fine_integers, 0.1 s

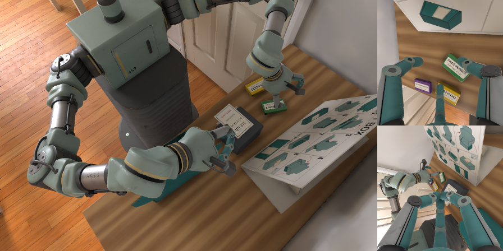R 572 -27 283, 8 83 -56, -6 -55 -83, 0, tips 0 -7 146, 6 5 147, -7 5 146. L 540 298 97, 25 43 -87, 53 -81 -25, 78, tips 0 47 146, 41 -23 146, -40 -23 147. Base. Camera 695 -210 804, -36 23 -90, 65 75 -7
57198,-2737,28294,-21577,1041,-504,0,0,-695,14627,597,459,14667,-728,492,14644,53964,29771,9668,-26373,-6967,-5179,7774,0,4703,14646,4053,-2342,14629,-4049,-2343,14674,0,0,0

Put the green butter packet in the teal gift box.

57189,-2738,28297,-21574,1044,-498,0,0,-334,14479,171,231,14418,-353,304,14467,53974,29663,8743,-26380,-6973,-5171,7816,0,4727,14649,4120,-2410,14631,-4065,-2342,14644,3,5,1
